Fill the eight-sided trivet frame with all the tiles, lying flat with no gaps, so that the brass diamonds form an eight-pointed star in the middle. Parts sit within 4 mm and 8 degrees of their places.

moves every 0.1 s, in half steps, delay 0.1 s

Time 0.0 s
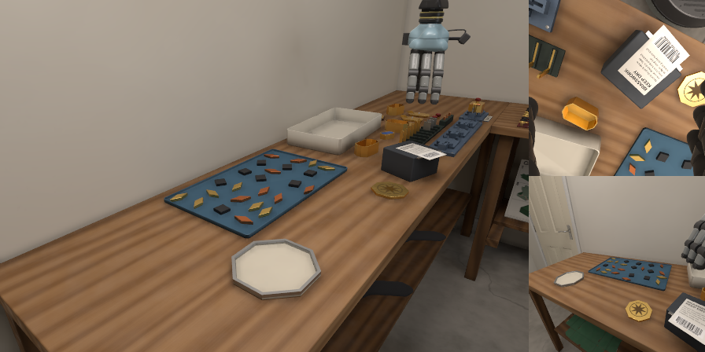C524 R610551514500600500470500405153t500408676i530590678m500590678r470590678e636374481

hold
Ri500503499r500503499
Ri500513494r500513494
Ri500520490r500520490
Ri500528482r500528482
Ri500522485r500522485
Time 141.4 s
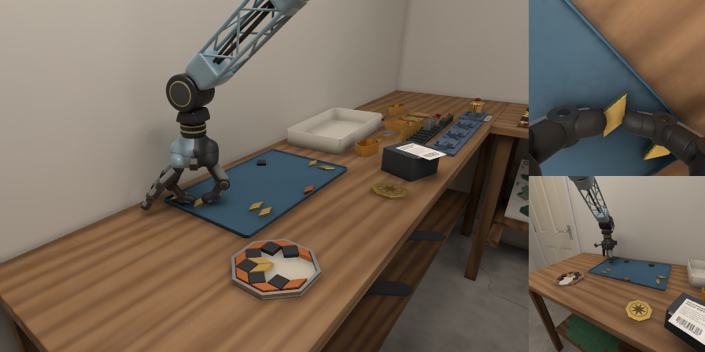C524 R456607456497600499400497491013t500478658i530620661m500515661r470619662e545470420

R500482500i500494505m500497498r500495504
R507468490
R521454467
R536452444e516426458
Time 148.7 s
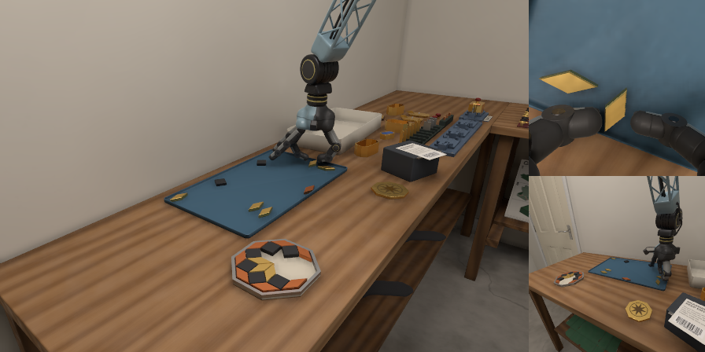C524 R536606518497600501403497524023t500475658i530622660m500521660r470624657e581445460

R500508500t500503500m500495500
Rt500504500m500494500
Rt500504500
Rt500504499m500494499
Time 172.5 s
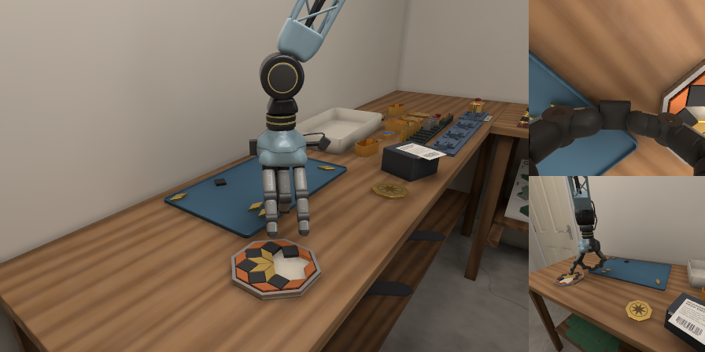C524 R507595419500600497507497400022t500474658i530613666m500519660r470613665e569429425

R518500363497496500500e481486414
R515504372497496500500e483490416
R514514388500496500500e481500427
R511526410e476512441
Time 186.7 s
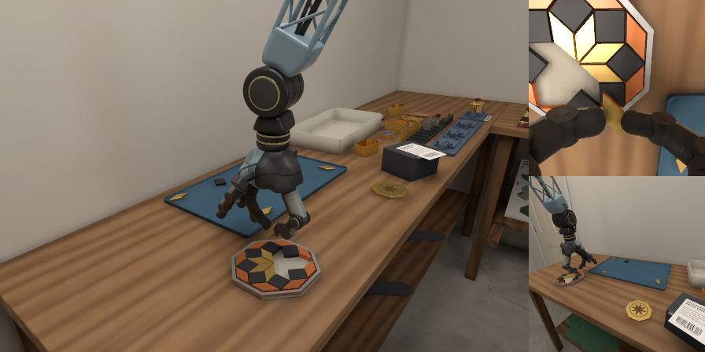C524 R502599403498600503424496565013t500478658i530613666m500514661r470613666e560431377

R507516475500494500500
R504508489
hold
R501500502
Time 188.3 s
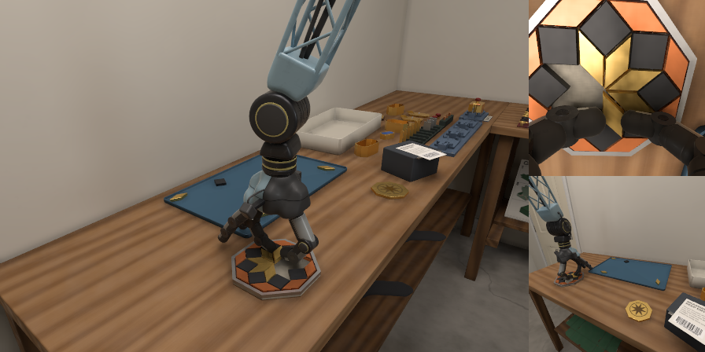C524 R503605398498600502421497562013t500478659i530613666m500514660r470613666e557435376

hold
R501500502t500501499m500498499
Rt500500499m500499500
R501498502498500501500t500499500m500501500
R501496502t500499500
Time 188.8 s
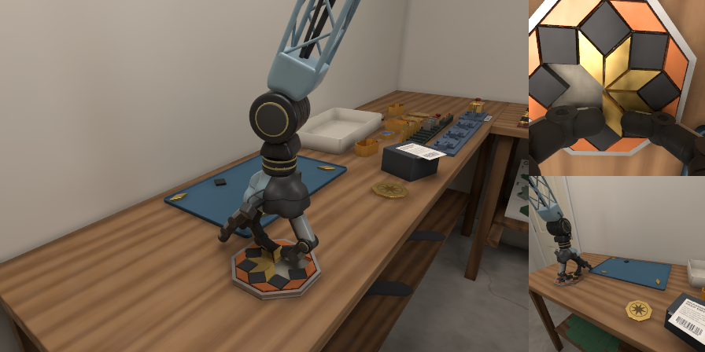C524 R503605398498600502421497562013t500477658i530613666m500513661r470613666e557435377

R501486502t500498500m500502500
R500476503500498500500t500496500i500505496m500507500r500505496
R489466523500490500500t500494500i500508494m500510500r500508494
R480462547499478498500t500491500i500509493m500512500r500509493
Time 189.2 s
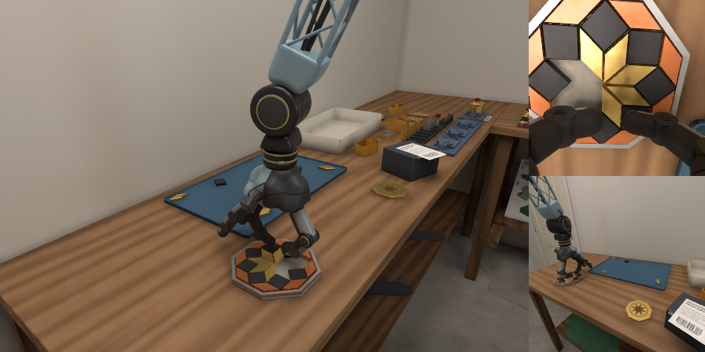C524 R503602399497600502421496561019t500475658i530615664m500517661r470615665e559433378

R474464569499470498500t500489501i500507494m500512500r500507494e505490551
R469472580499464498500t500488504m500512500
R463484592500458497500t500488509m500512505
R457494604499452496500t500493508m500510507r500502499
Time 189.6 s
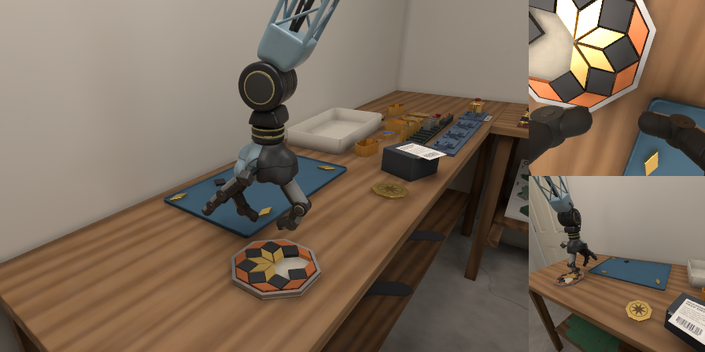C524 R496595415498600501408498538049t500462662i530624658m500533661r470623658e560431390

R454500613498450497500t500497504i500501499
R454500613499448498500t500501500
R454500613500448500500t500500499
R456500612502448499500t500501498r500501499
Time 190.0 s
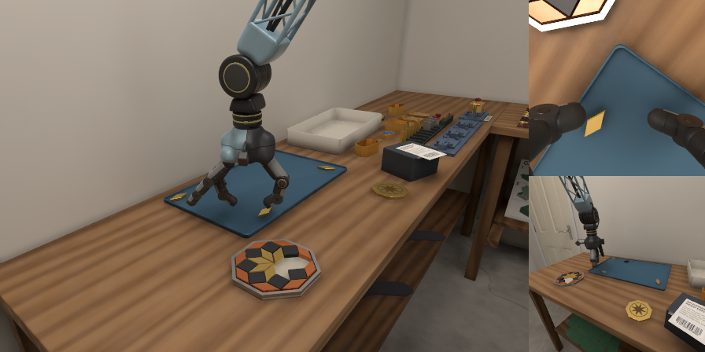C524 R487595437500600500400500503058t500459666i530624657m500540667r470623658e557438410

R454500613502448499500
R454502613499448498500t500500499r500502498
R454500613499450498500
R456500612502450499500
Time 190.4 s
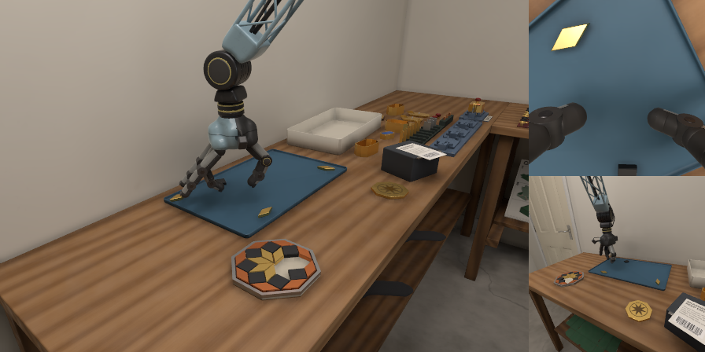C524 R478595461502600500406502467058t500459665i530624657m500540667r470623659e556449427

R455502608503450500500
R456504602503452500500r500503497
R463510592502458499500
R471514571502466499500
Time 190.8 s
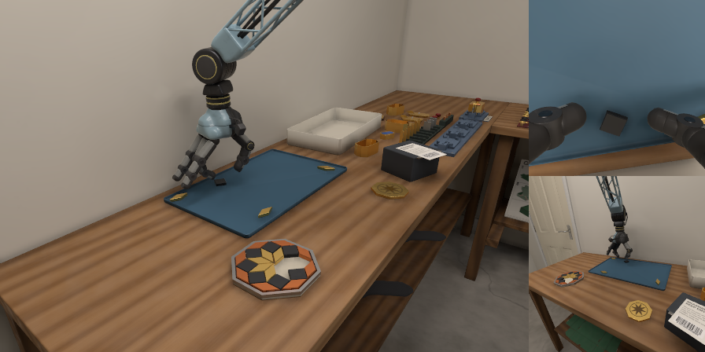C524 R470596482503600501422503437058t500459665i530624657m500540667r470623659e556463440

R478518551501476502500
R483514535501482502500
R492508523
hold
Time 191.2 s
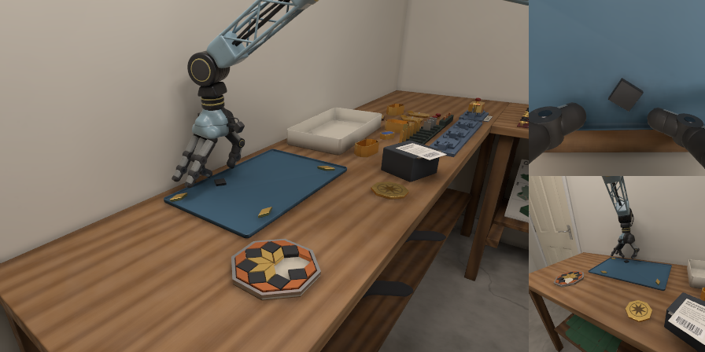C524 R466599490503600502431503427058t500459665i530624657m500540667r470622659e555471444

hold
hold
hold
R506508505
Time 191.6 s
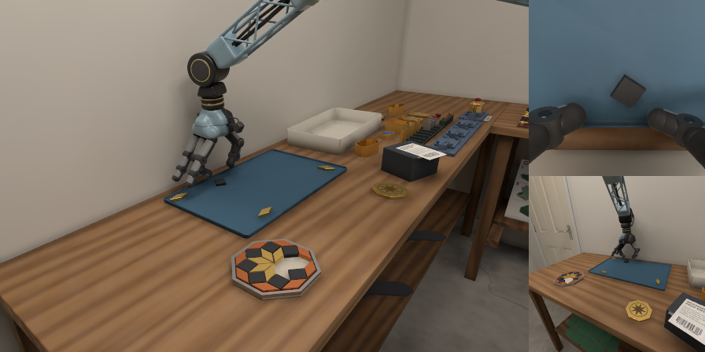C524 R466599490503600502431504427058t500459665i530624657m500540667r470622659e555472444

R513516511
R513522511
R504520505
R500516500
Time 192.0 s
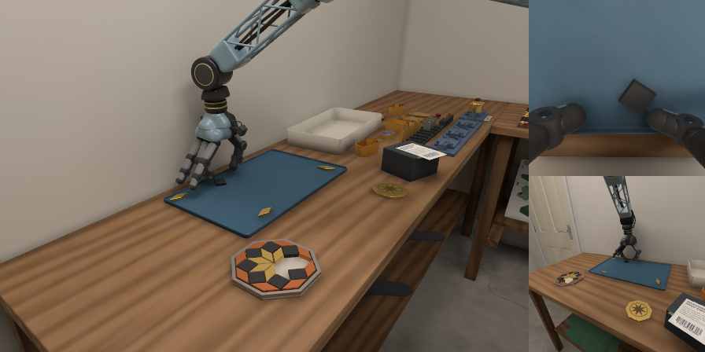C524 R468602492503600502431504428058t500459665i530624657m500540667r470622659e555474446

R500512500
hold
R506502501
R514500502
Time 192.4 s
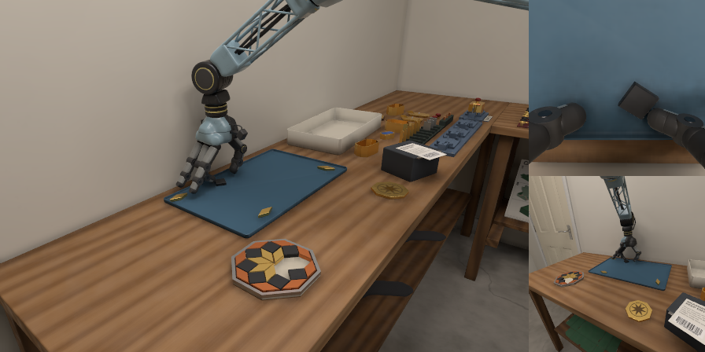C524 R468604492502600502431504427058t500459665i530624657m500540667r470622659e555475446

R525498507
R527498510
R527498510
R529500509
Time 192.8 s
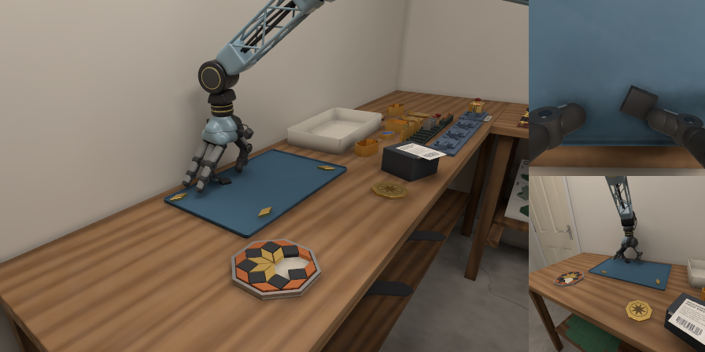C524 R473604493502600503431503427058t500459665i530624657m500540668r470622659e557471447

R528500507
R518496504
R507494502
R500486500
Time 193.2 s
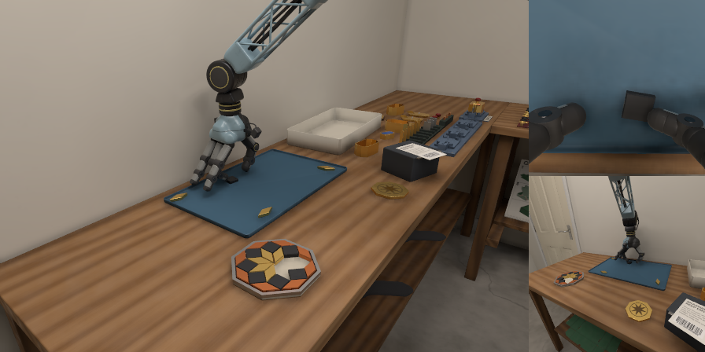C524 R477603494502600503431503427058t500459665i530624657m500540668r470622659e559467448

R497480500
R498482497500508500500
R498492494498516501500
R497500490497526502500
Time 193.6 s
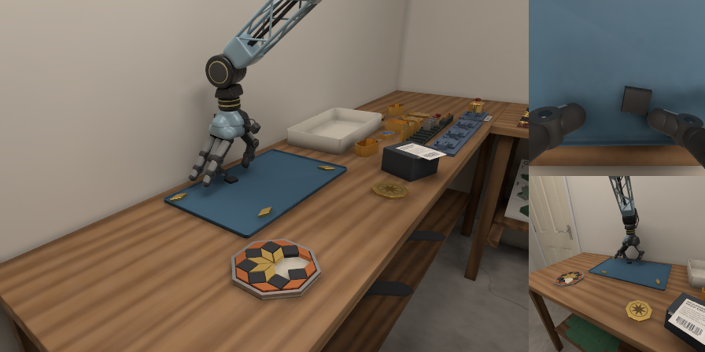C524 R477601494502600502428503431058t500459665i530624657m500540668r470622659e559466448

R496498488498532504500
R495498484496540505500
R494496482496542505500
R497500485496540505500
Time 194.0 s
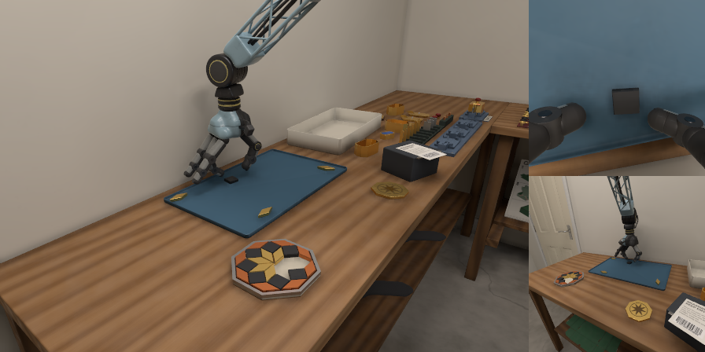C524 R476600491500600500414500449058t500459665i530625657m500540668r470622659e559464446

R496500488498534504500e493490480
R498500491500526503500e494492482
R497498492500518503500
hold
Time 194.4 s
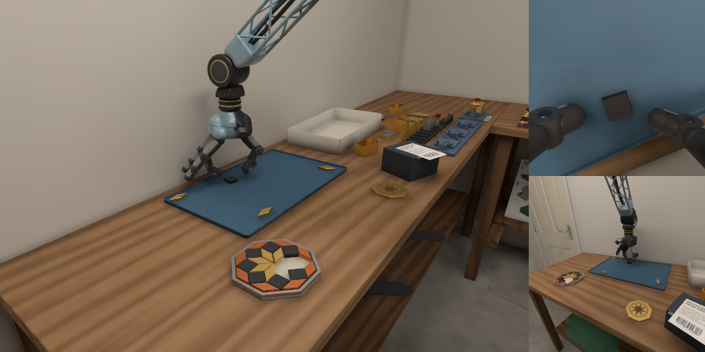C524 R475600488497600499405497470058t500459665i530624657m500540668r470622659e558462443

hold
R500498500500500500500
hold
hold
R500500500500492500500t500503495m500496495r500502498
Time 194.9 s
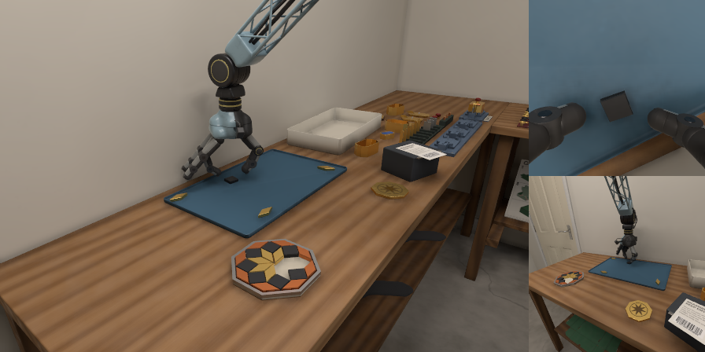C524 R475600488496600499404496472058t500459665i530624657m500540668r470622659e558462443

R500500500500482500500t500505493m500495493
R498498501500470500500m500495493
R496496501500462500500m500496496
R496496501500460500500
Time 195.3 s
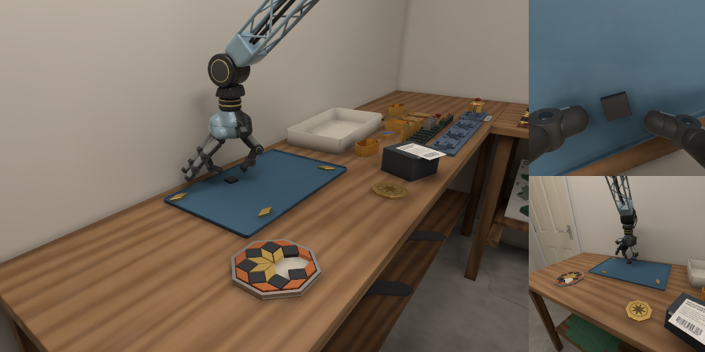C524 R475600489497600499408496461049t500463659i530624657m500535661r470621660e559462444

R497496500500464500500t500501500
R498496501500472500500t500501501m500500501
R497498500500480500500t500501503i500498502m500495499r500502498
Rt500499500i500501500m500499500r500503497
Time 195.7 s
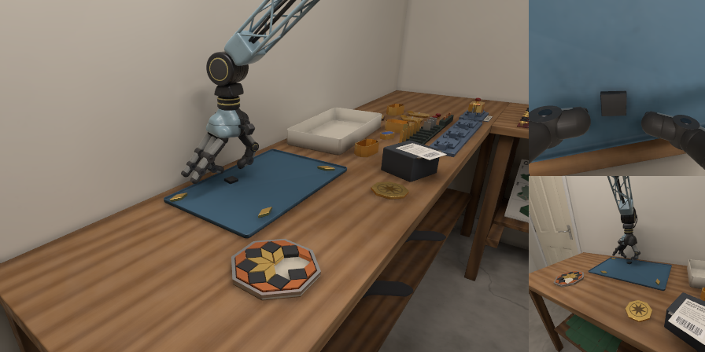C524 R474599489497600498422496438045t500464658i530624657m500533660r470621660e560463447

R500500500t500500499i500500501m500498499
R500498500500500500500t500501499i500500499m500502501r500505496
hold
R500500500i500501499
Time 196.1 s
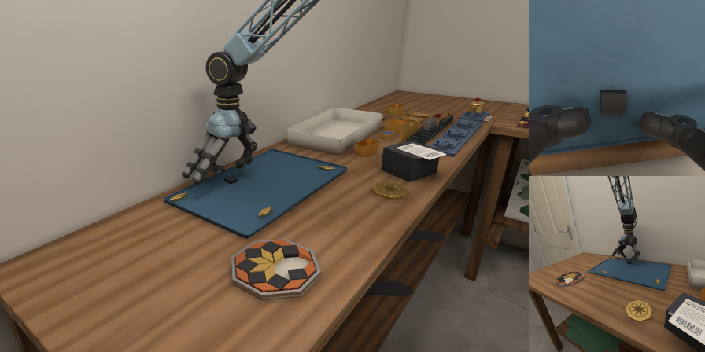C524 R474599489497600498424496436043t500465658i530623658m500531660r470622659e560463447

R501506502498500501500t500502500m500496500r500501499
R501516502497500502500t500505500m500495500
R501524504495500504500t500506500m500495500
R501528504496500505500t500506500m500495500
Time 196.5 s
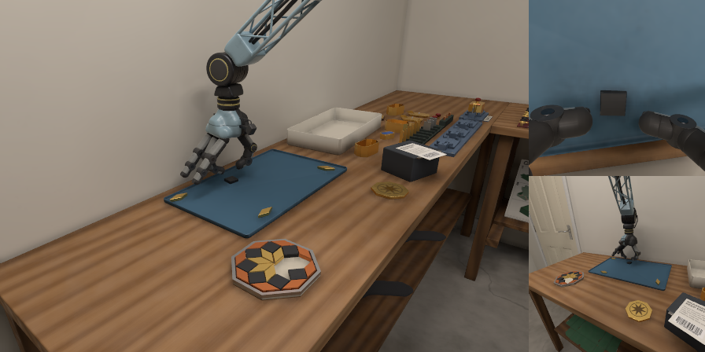C524 R474601489496600497424495436038t500467658i530625657m500528660r470625657e560465449

R501526504m500495500
R500520500t500503500m500495500
R499514498t500503500m500495500
R502510499t500503500m500495500
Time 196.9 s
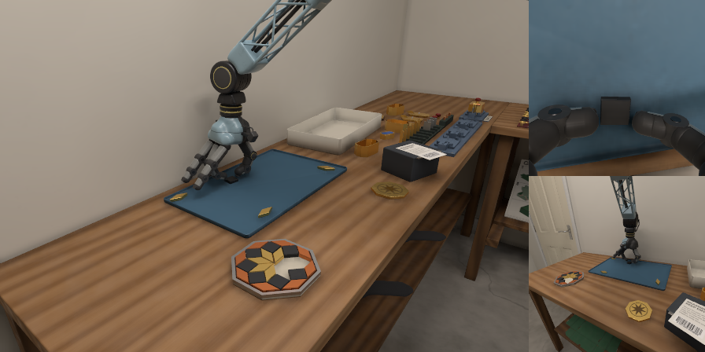C524 R474606489494600495424493436028t500472658i530625657m500523660r470625657e560468451

Rt500504500m500495500
R500502500t500504500m500495500
Rt500504500m500498500
Rt500501498i500498502m500497498r500498502
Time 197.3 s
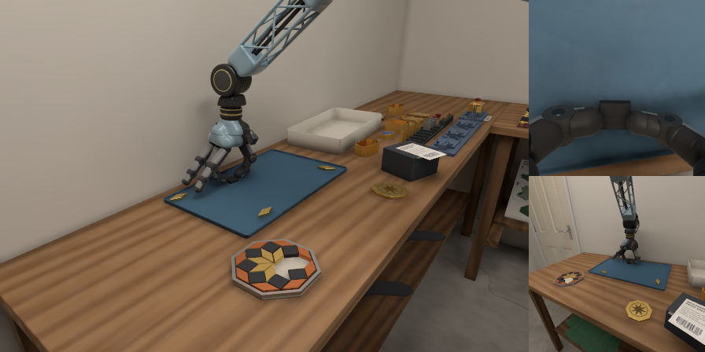C524 R474607489494600495424493436022t500475659i530625657m500519661r470625657e560468451

Ri500494505r500496504
Ri500493506r500495504
Rt500501499i500493506
Ri500494505r500497503
Rr500495504
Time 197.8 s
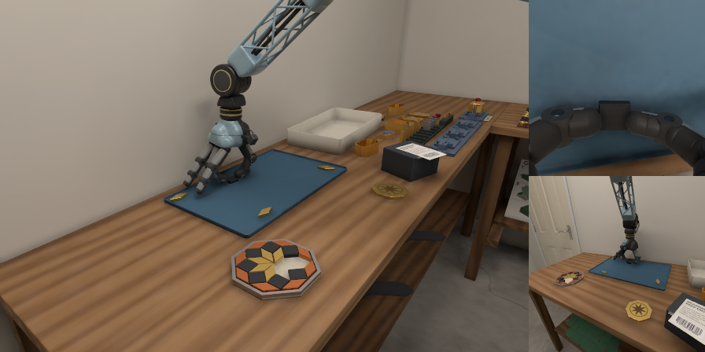C524 R474607489494600495424493436022t500474658i530618663m500519660r470619661e560468451

R500498500
R500488500
R503476498500502500500
R508466484498514501500
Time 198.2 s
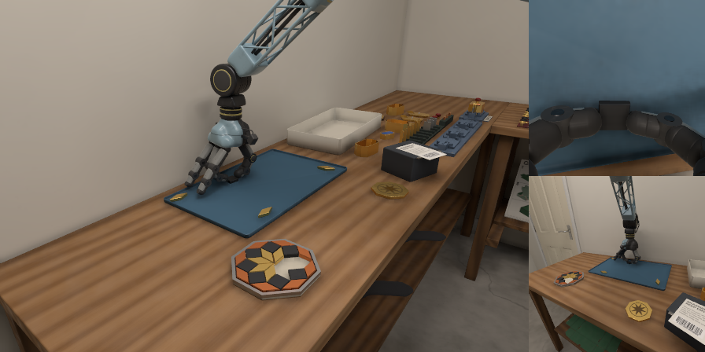C524 R474606489494600495424493436022t500474658i530615665m500519660r470615665e560468451

R515464469500526500500
R518458457500538500500
R522458449500544500500
R522468446500546500500
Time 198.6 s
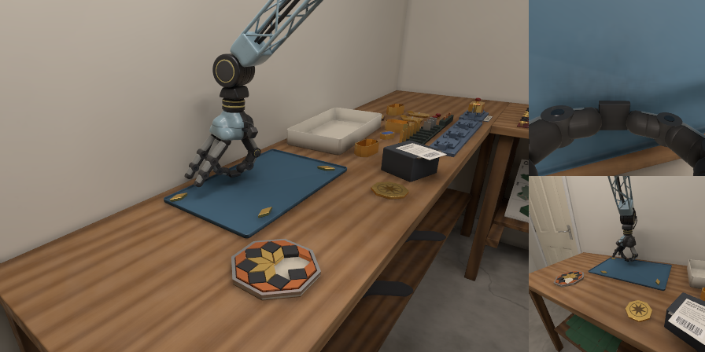C524 R476598483493600496413492452022t500474658i530615665m500519660r470615665e562454444

R522482446499546498500
R525494442499548498500
R526496441499552498500
R528498437502554499500
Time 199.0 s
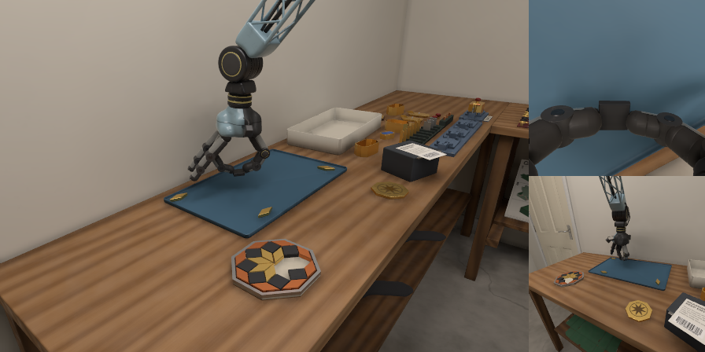C524 R481595472492600499402492484022t500474658i530615665m500519660r470615665e561445433

R527500435502554499500
R527500435500556500500
R528498437500556500500
R527498435500556500500
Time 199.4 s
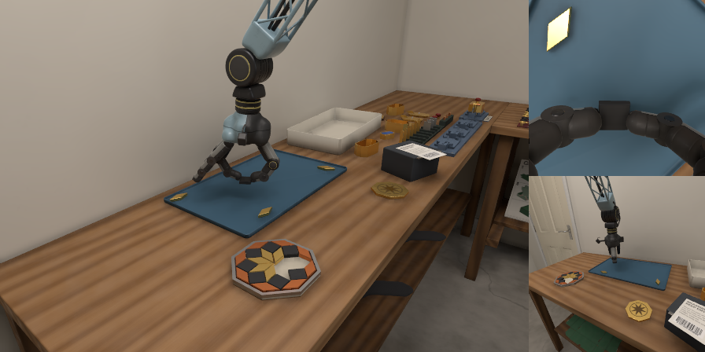C524 R487595459492600502403492523022t500474658i530615665m500519660r470615665e560439418

R527500433499554498500
R527500435499554498500
R528498437502554499500
R527500435502556499500
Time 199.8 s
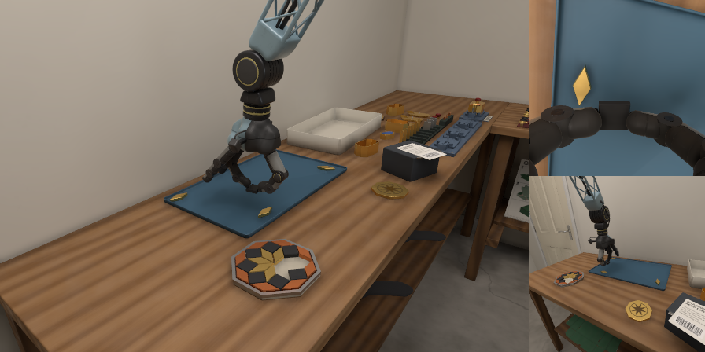C524 R492595446494600504419492558022t500474658i530615665m500519660r470615665e559435403

R526498434500556500500e495492412
R527500435499556498500
R527500435499554498500
R526500434502554499500
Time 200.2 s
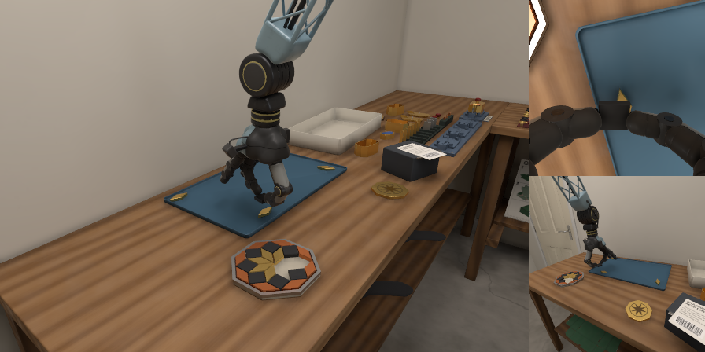C524 R498595433496600506448493585022t500474658i530615665m500519660r470615665e558433386

R527500435502556499500
R527500435500556500500
R527500435500556500500
R528500437500554500500
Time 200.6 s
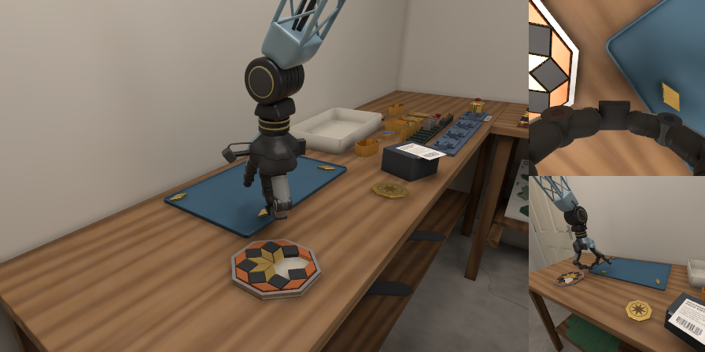C524 R503595420499600508485492599022t500474658i530615665m500519660r470615665e560433370

R527500435500554500500
R526502438499554498500
R525502442499552498500
R524510445500548500500
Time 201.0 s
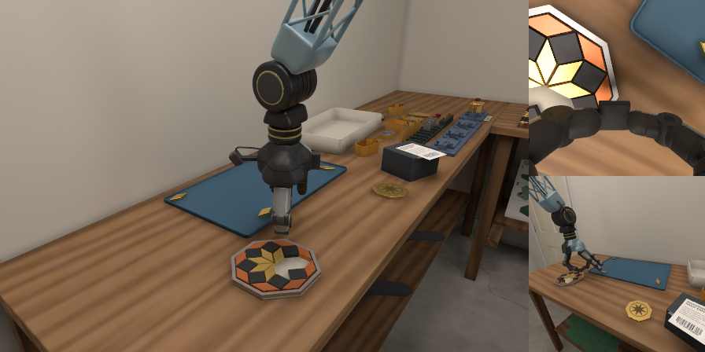C524 R508595408501600507519493598022t500474658i530615665m500519660r470615665e561433359

R521518447500544500500
R520528453500540500500
R518530457499536498500
R515526467500528500500
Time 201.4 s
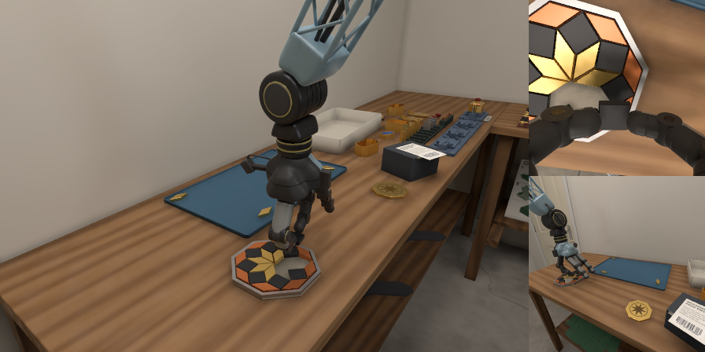C524 R513598398504600506549493587022t500474658i530615665m500519660r470615665e563436348

R511516477500520500500
R506510488500512500500
hold
hold
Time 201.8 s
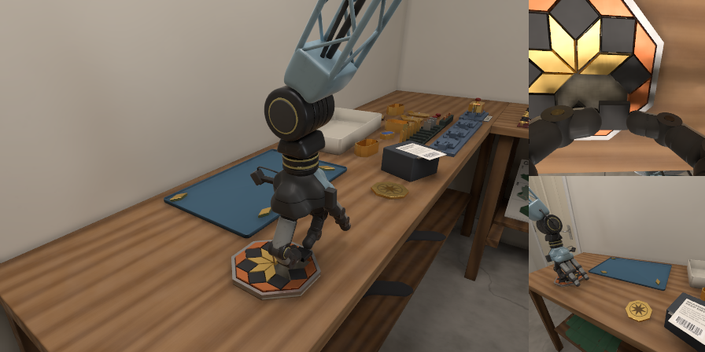C524 R515602392505600506562492578022t500474658i530615665m500519660r470615665e563439343

hold
hold
R498504501
R498508501
R498510501
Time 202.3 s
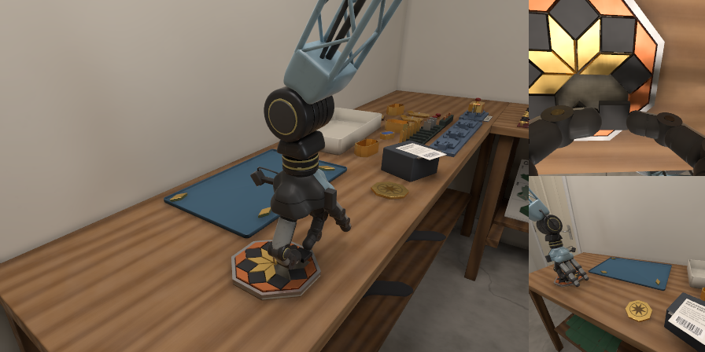C524 R515602392505600506562492578022t500474658i530615665m500519660r470615665e562439343

R500510500
R500508500
R500508500
R503504500
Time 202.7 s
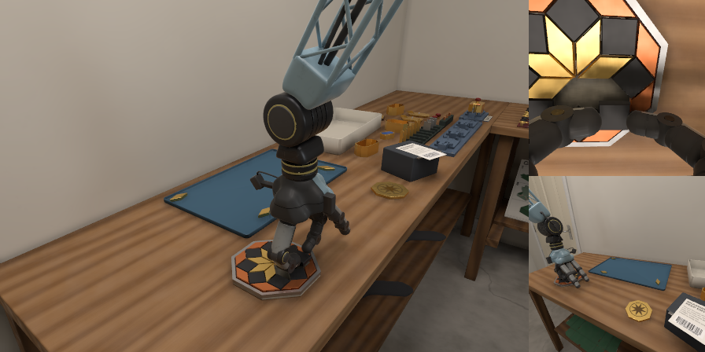C524 R515605393505600506562492578022t500474658i530615665m500519660r470615665e561441344

R504502499
R504500499
hold
hold
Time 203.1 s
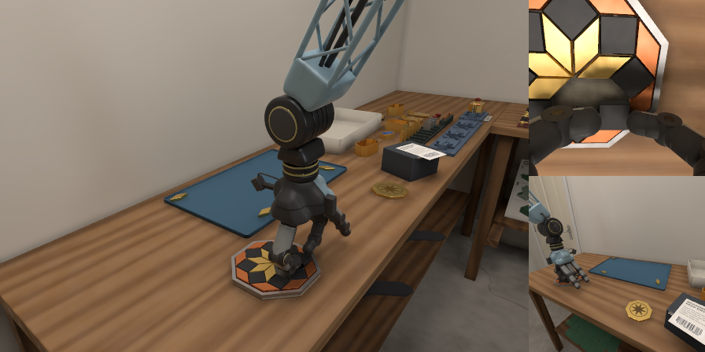C524 R515605392505600506562492578022t500474658i530615665m500519660r470615665e561441344

hold
R500500500501500502500t500501500m500498499
Rt500500499m500499500
R500498500t500499500m500501500
R501494502
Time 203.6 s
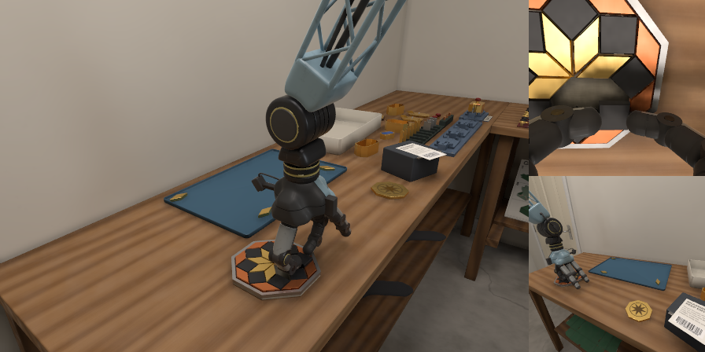C524 R515605392504600506562492578022t500474658i530615665m500519660r470615665e561441344

R501486502t500498500i500501500m500502500r500501500
R502476503t500496500i500505496m500507500r500505496
R506466525t500493500i500507494m500510500r500507494e512476509
R513460555498500501500t500490501i500505496m500512500r500505496e510470530
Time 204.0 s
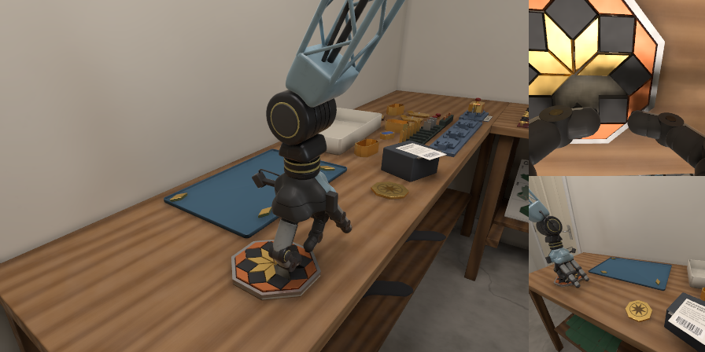C524 R515602393504600506562493578028t500471658i530616664m500523660r470617664e563438344

R520462585498502501500t500489506i500509493m500512503r500509492e503466555
R524466597497502502500t500490509m500511507e498468571
R527476614t500494507i500505496m500508507r500505496e490476587
R531486629498504501500t500499502r500503497e486484602
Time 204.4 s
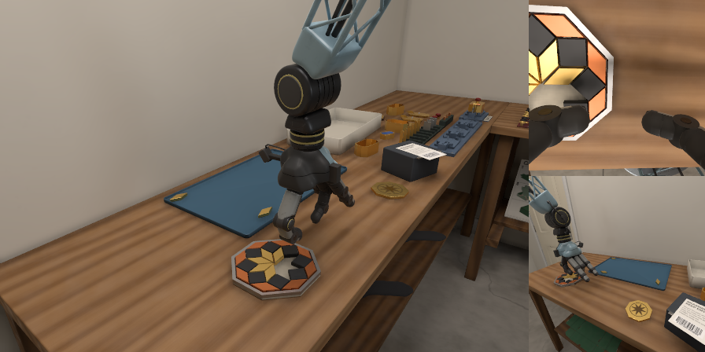C524 R519595409503600505563495578054t500460664i530623659m500537665r470622659e563431358

R533492639497504502500e486490609
R534494641t500501499r500501499e489494610
R533492639497502502500e492498610
R533492639497504502500t500499500
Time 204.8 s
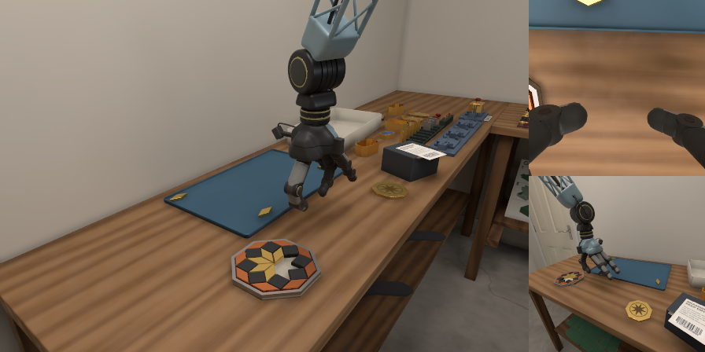C524 R525593434502600503564497577057t500460665i530624657m500540668r470624657e561430374

R534492641497504502500
R536492640
R533492639498502501500
R532492638497504502500
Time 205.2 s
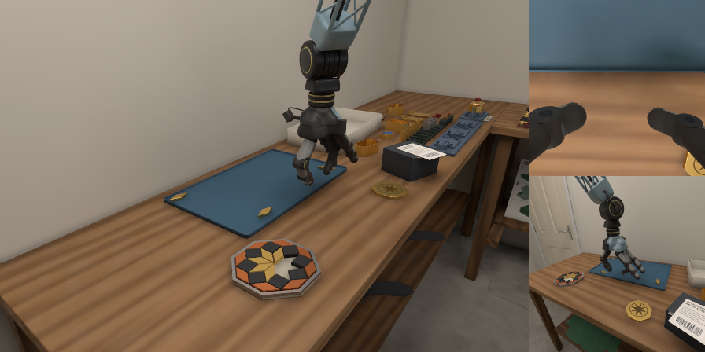C524 R533591465500600500566500575058t500459665i530624657m500540668r470625657e561431402

R533492639e507522597
R534494637498504504500e508526591
R528500619e506528582
R523510595500502503500
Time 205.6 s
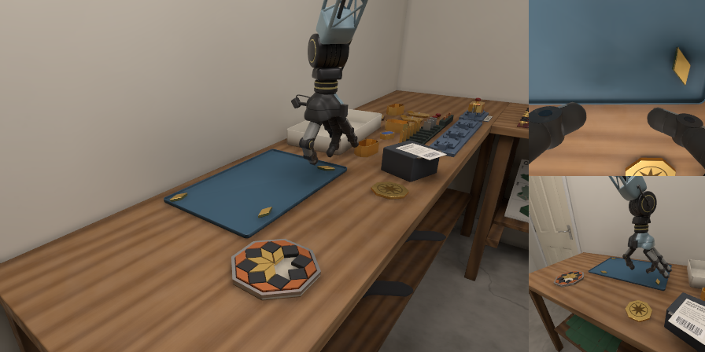C524 R539590493498600498568503574058t500459665i530624657m500540668r470625657e562436421

R513524562
R508534534
R502536513500500500500
R502530506
